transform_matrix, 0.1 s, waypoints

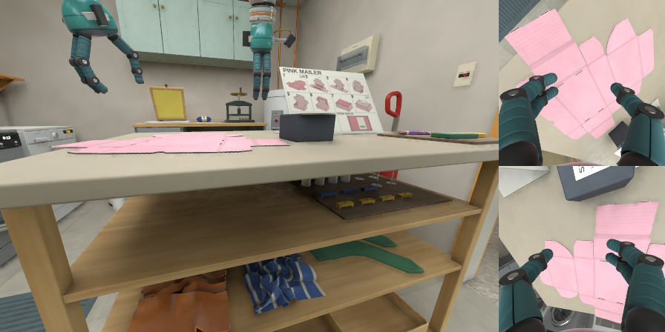R 708 -164 139, 28 -3 -96, -94 16 -29, 80, tips 0 -53 146, 12 44 147, -12 44 147. L 703 181 147, 31 -15 -94, 71 -62 33, 80, tips 0 53 146, 12 -44 147, -12 -44 147. Base. Head -13 15. Camera 182 -20 61, 95 -21 -25, -22 -98 0
right matrix: -0.164 -0.945 0.284 0.708 -0.986 0.161 -0.034 -0.164 -0.013 -0.286 -0.958 0.139; gripper: 0.080; thumb: 0.000 -0.053 0.146; index: 0.012 0.044 0.147; middle: -0.012 0.044 0.147
left matrix: 0.629 0.714 0.308 0.703 0.773 -0.616 -0.149 0.181 0.083 0.331 -0.940 0.147; gripper: 0.080; thumb: 0.000 0.053 0.146; index: 0.012 -0.044 0.147; middle: -0.012 -0.044 0.147
base: 0.000 0.000 0.000
head: -0.219 0.253

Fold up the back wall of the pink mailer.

right matrix: -0.156 -0.946 0.283 0.737 -0.988 0.155 -0.029 -0.170 -0.017 -0.284 -0.959 0.104; gripper: 0.061; thumb: 0.000 -0.039 0.146; index: 0.012 0.038 0.147; middle: -0.012 0.038 0.147
left matrix: 0.243 0.844 0.478 0.785 0.970 -0.222 -0.100 0.224 0.022 0.487 -0.873 0.117; gripper: 0.060; thumb: 0.000 0.039 0.146; index: 0.012 -0.037 0.147; middle: -0.012 -0.037 0.147
base: 0.000 0.000 -0.001
